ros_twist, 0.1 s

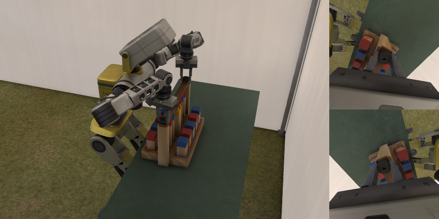R 272 -227 276, 0 0 -100, -98 20 0, 32. L 273 159 276, 0 0 -100, 97 26 0, 32. Base. Camera 641 -1367 1162, -25 78 -57, 95 30 0

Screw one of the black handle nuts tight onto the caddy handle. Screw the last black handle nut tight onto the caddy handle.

right_twist: {linear: {x: 0.000, y: 0.000, z: 0.000}, angular: {x: 0.00, y: 0.00, z: 0.05}}
right_gripper: {position: 0.042}
left_twist: {linear: {x: 0.000, y: 0.000, z: 0.000}, angular: {x: 0.00, y: -0.01, z: -0.03}}
left_gripper: {position: 0.042}
cmd_vel: {linear: {x: 0.000, y: 0.000}, angular: {z: 0.00}}
